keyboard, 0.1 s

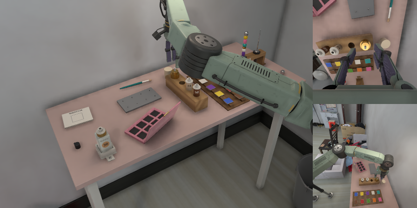R 35 595 1015, 0 100 0, -37 0 93, 50. Base. Camera 728, -4 63 78, 100 7 0

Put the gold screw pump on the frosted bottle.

> f1
